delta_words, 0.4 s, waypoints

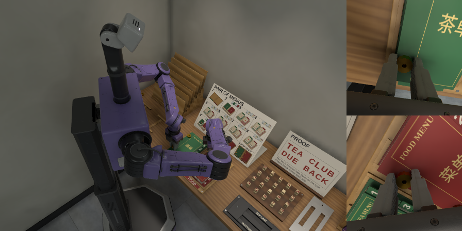R 203 1123 817, 0 100 0, -6 0 -100, 24. L 5 1123 860, 0 100 0, 67 0 -74, 24. Base. Camera 1177, 0 72 70, 100 0 0

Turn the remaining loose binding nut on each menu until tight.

R right 0 cw 59 close 8 L right 2 down 2 cw 59 close 8 B500500500
